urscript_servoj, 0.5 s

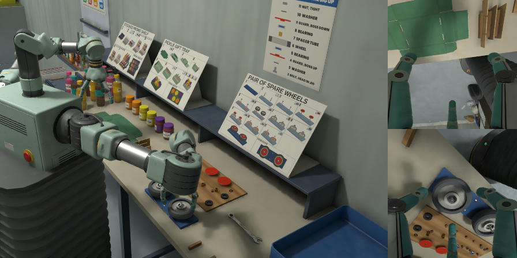R joints 87 96 -102 135 -129 95 113, 262 -433 76, 0 0 -100, 21 98 0, 104, tips 0 -61 147, 52 30 147, -52 30 147. L joints 108 40 -95 104 -113 114 -64, 478 192 250, 0 0 -100, 0 -100 0, 142, tips 0 82 147, 71 -41 147, -71 -41 147. Torso joints 410. Base. Camera -640 -1026 923, 76 46 -46, 54 -84 4
servoj([1.5214, 1.6811, -1.7822, 2.3575, -2.2557, 1.6502, 1.9773]) # right
rq_move(68) # right
set_thumb([0.000, -0.061, 0.147]) # right
set_index([0.052, 0.030, 0.147]) # right
set_middle([-0.052, 0.030, 0.147]) # right
servoj([1.8770, 0.6973, -1.6535, 1.8137, -1.9743, 1.9905, -1.1138]) # left
rq_move(0) # left
set_thumb([0.000, 0.082, 0.147]) # left
set_index([0.071, -0.041, 0.147]) # left
set_middle([-0.071, -0.041, 0.147]) # left
set_torso([0.410])
set_base([0.000, 0.000, 0.0000])

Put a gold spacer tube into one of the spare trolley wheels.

servoj([1.5342, 1.6753, -1.7457, 2.3487, -2.2372, 1.6964, 1.9308]) # right
rq_move(70) # right
set_thumb([0.000, -0.058, 0.147]) # right
set_index([0.051, 0.029, 0.147]) # right
set_middle([-0.051, 0.029, 0.147]) # right
set_base([0.000, 0.000, -0.0001])
